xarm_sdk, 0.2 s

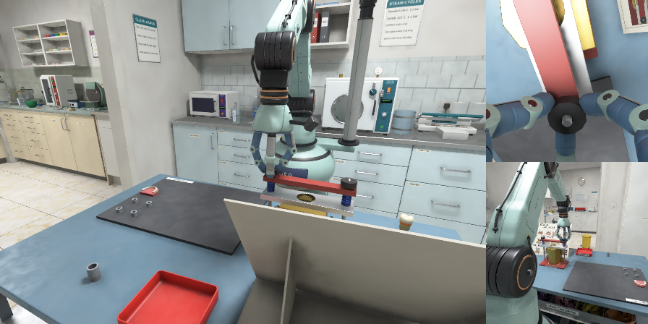R 555 61 1060, 1 0 -100, 70 -71 0, 25, tips 0 -21 146, 17 10 146, -18 9 146. Base. Camera 1072 222 1262, -86 -39 -32, -41 91 0
arm.set_servo_cartesian([555.3, 60.6, 1059.9, 179.9, -0.5, 44.5])
arm.set_gripper_position(148)
arm.move_thumb(0.0, -20.7, 145.9)
arm.move_index(17.0, 10.5, 145.9)
arm.move_middle(-18.3, 9.1, 145.8)
base.move(0.0, 0.0, 0.0)

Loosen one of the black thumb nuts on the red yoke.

arm.set_servo_cartesian([555.4, 60.6, 1060.9, 179.4, -0.2, 72.0])
arm.set_gripper_position(61)
arm.move_thumb(0.0, -8.0, 139.8)
arm.move_index(1.2, 0.0, 136.7)
arm.move_middle(-1.2, 1.2, 136.7)
base.move(-0.2, 0.0, 0.0)
